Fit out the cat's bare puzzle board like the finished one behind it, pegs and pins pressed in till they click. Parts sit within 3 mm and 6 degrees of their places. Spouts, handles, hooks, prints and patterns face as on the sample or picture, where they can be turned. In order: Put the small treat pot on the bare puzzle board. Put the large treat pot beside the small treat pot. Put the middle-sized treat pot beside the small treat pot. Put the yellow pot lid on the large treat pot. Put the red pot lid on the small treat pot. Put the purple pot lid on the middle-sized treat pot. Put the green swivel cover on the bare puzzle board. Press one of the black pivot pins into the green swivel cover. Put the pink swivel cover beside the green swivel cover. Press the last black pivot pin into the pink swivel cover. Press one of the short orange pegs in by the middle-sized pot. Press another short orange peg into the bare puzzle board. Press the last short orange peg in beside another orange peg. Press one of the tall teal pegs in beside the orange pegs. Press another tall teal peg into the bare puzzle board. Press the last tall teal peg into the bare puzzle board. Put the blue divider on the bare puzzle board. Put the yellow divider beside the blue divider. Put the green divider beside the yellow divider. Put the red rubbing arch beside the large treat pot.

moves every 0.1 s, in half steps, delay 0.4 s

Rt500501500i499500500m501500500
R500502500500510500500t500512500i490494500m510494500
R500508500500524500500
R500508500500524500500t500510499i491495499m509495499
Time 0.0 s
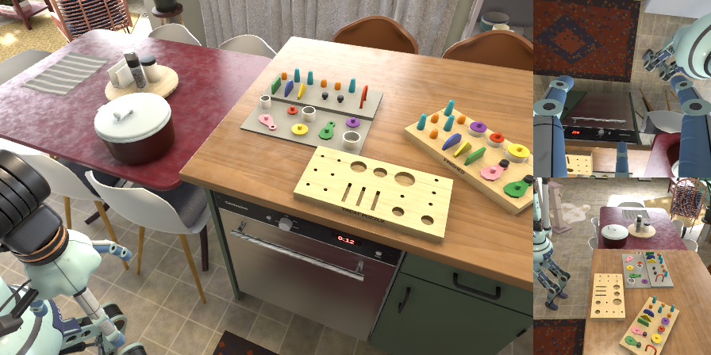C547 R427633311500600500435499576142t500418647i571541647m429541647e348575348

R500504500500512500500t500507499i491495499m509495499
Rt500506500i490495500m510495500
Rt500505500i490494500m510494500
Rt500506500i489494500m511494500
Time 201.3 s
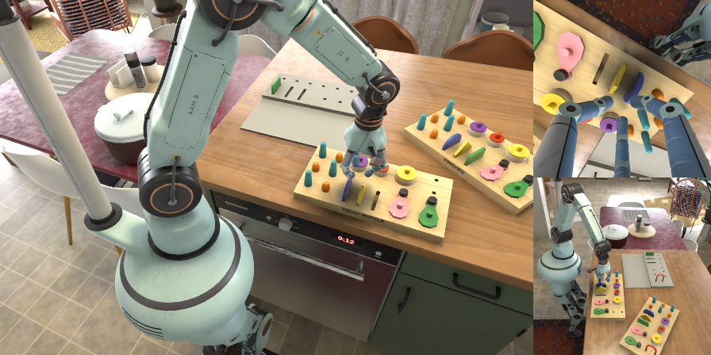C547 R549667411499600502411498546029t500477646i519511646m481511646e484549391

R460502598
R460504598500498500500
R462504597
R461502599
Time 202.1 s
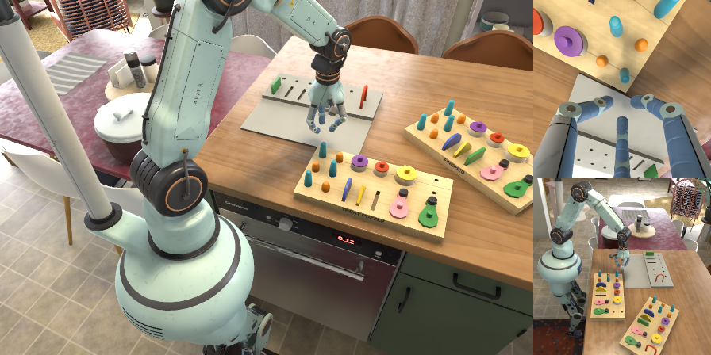C547 R532666454499600500410499544029t500477646i520511646m481511646e479551408

R462502597
R460504598
R461504597
R461502599
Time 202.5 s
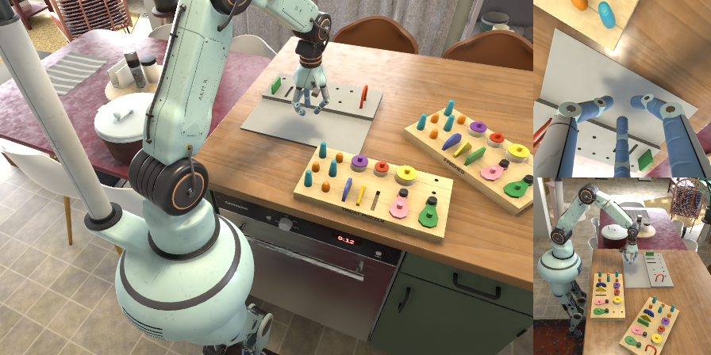C547 R523667476499600500410499543029t500477646i520511646m481511646e478556418

R461502599500498500500
R461504599
R461508599
R463514596503498499500
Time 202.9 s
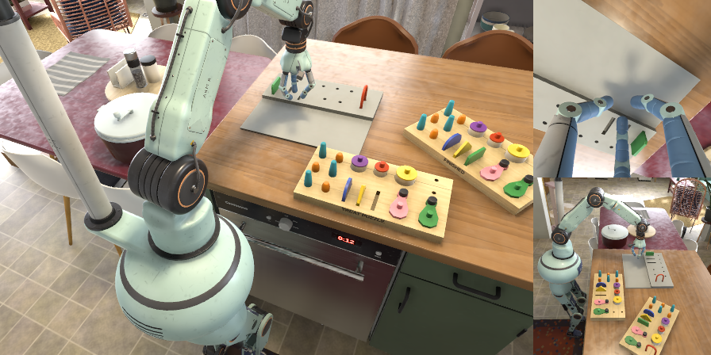C547 R514667498499600499410500543029t500477646i520511646m481511646e476564430

R462524593
R470538577
R483552547
R493552523
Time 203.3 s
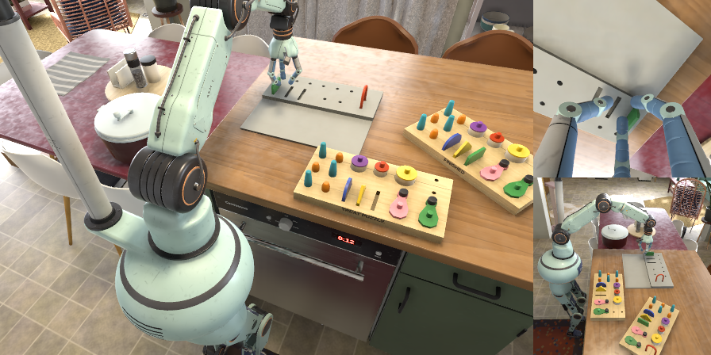C547 R505668519499600499409500542029t500477646i520511646m481511646e474576444

R498540508
R500524500
R501510498
hold
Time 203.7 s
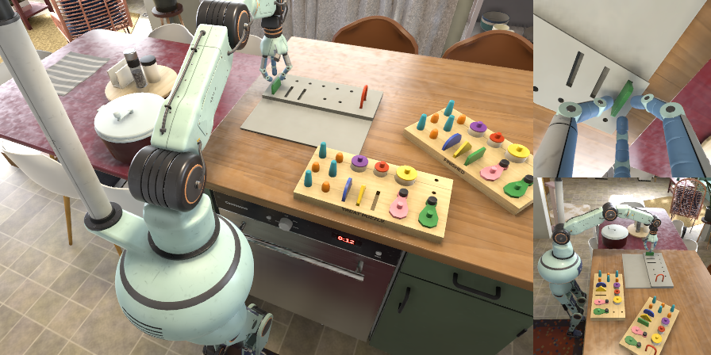C547 R499677535500600499409500541029t500477646i520511646m481511646e472593455

hold
Rt500505500i496498500m504498500
hold
Rt500505500i496498500m504497500
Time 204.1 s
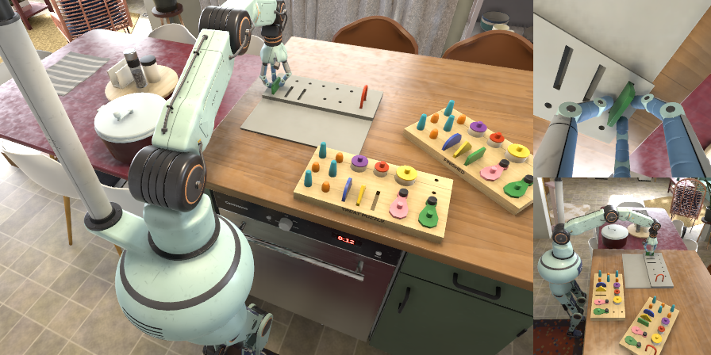C547 R499683536500600500409500541029t500477646i520511646m481511646e472596456

Rt500505500i496498500m504497500
Rt500505500i496498500m504497500
Rt500505500i496498500m504498500
Rt500503500i496497500m504498500
Rt500499500i495497500m500500499
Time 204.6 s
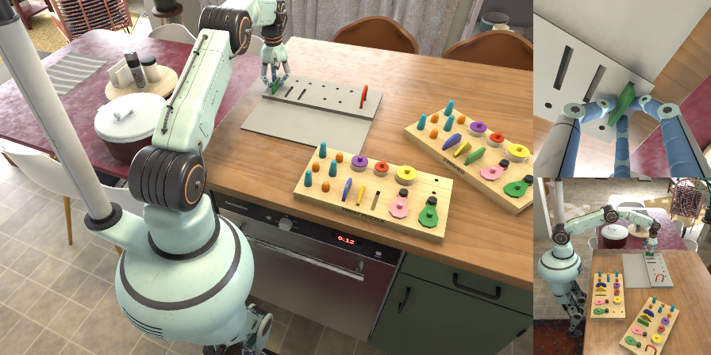C547 R499683536500600500409500541021t500482647i516509647m484509646e472596456

Ri495497499m499500499
Ri494496499
Ri494496499
Rt500509496i491494494m508495496
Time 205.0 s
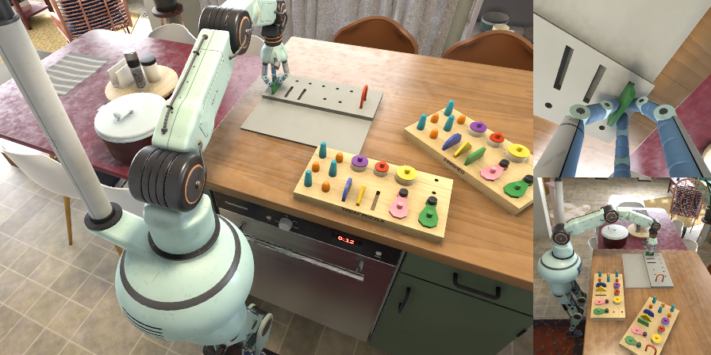C547 R499683536500600500409500541013t500486647i513508647m488508647e472596456

Rt500523487i476485479m525486482
Rt500533477i465479462m535480467
Rt500534474i466477460m534480465
R499496502t500533475
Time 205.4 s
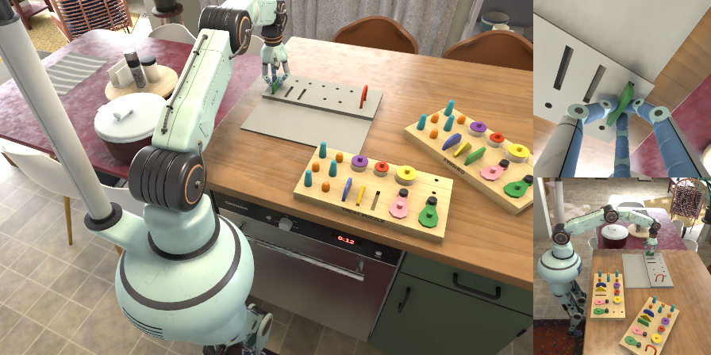C547 R499683536500600500409500541011t500484647i508506648m487508646e472596456

R500492500t500532476m532479466
R500480500
R502466496
R510454476
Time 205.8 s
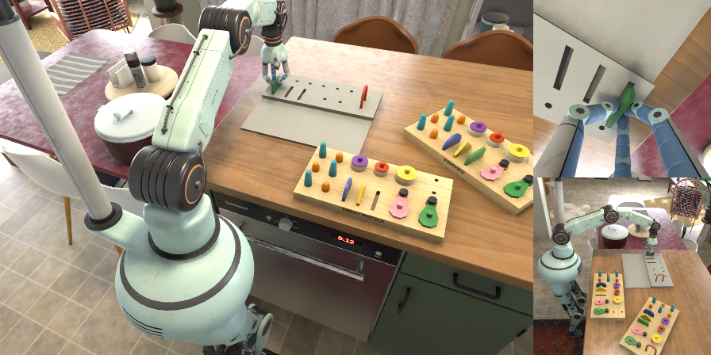C547 R499683536500600500409500541002t500488645i503506644m494506643e472596456

R520450452
R532456427
R541466409498500499500
R543476401
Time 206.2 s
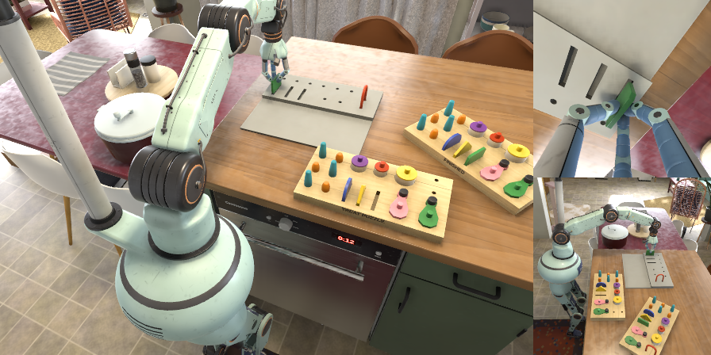C547 R499678536500600500409500541002t500488645i503506644m494506643e472594455

R543482401496500498500
R543486401497500496500
R543488401497500496500
R544486399497502496500
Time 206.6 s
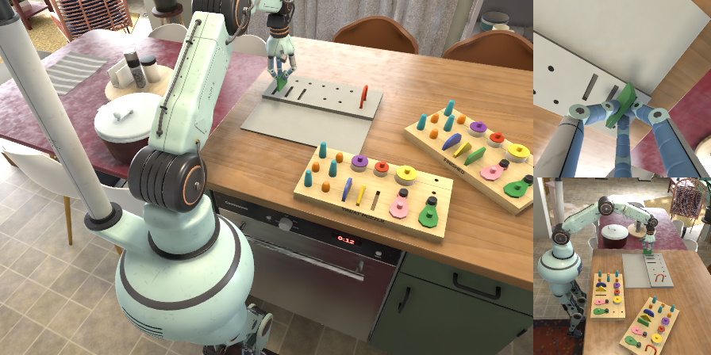C547 R505669521500600500409500541002t500488645i503506644m494506643e474577445

R546486400
R545486402497500496500
R542488403
R543488401497500496500
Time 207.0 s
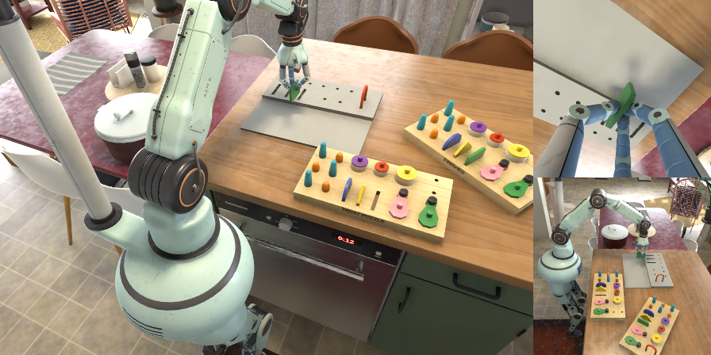C547 R515666500502600499409502541002t500488645i503506644m494506643e476564431

R544486399497500496500
R544486399
R545488402496500498500
R545488402496500496500
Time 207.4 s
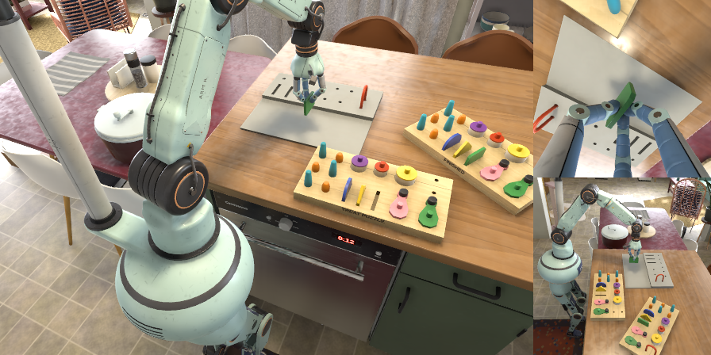C547 R525663478504600499409504542002t500488645i503506644m494506643e476555418

R545486402
R542486403497502496500
R542488403497502496500
R545488402497500496500
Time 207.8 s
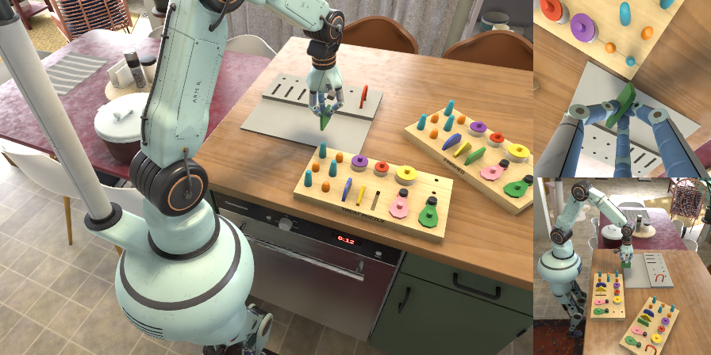C547 R535660456506600498409506542002t500488645i503506644m494506643e476550407

R546490400497500496500
R545498402497500496500
R543510405497500496500
R539536412
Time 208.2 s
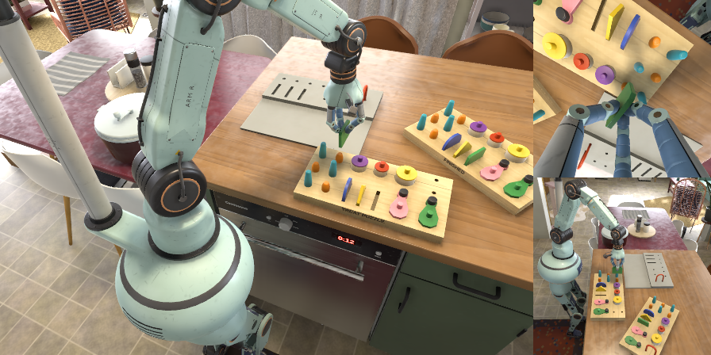C547 R545657434508600497410509542002t500488645i503506644m494506643e476547398

R535558426
R525570450496500498500
R513568475
R503556490
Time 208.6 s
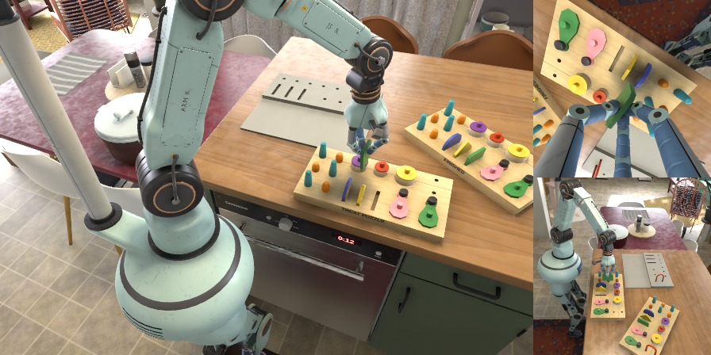C547 R554657412510599496410511542002t500488645i503506644m494506643e478546391

R501536498
R500518500
hold
hold
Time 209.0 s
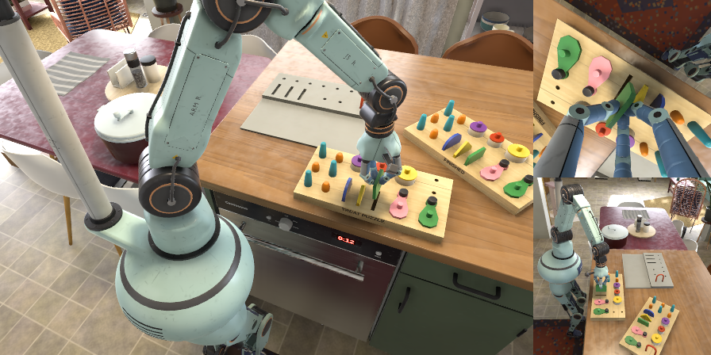C547 R560670400511599495410512542002t500488645i503506644m494506643e488550390

hold
R500502500498498499500
R498506499496494498500
R498506499498494499500
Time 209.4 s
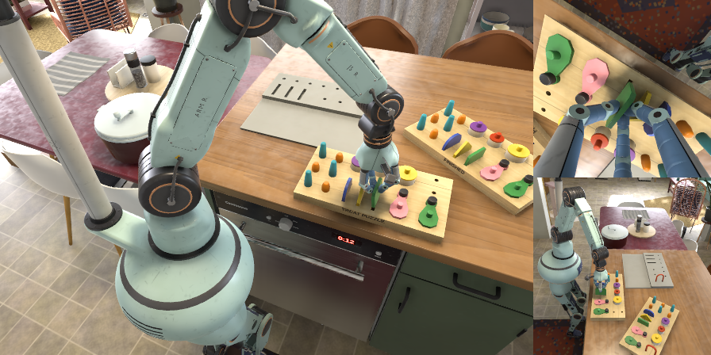C547 R560676400511599494410513542002t500488645i503506644m494506643e491552390

R500506500
R500508500
R500508500
R496504503
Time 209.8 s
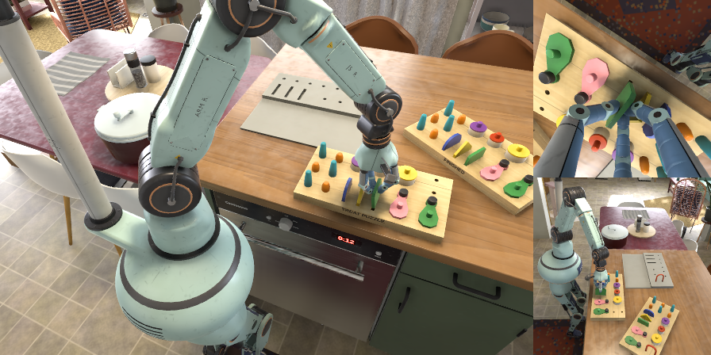C547 R560676399512599493409514539002t500488645i503506644m494506643e491552391

R494502504
R495504502
R497504501502500505500
R506504496507500517500
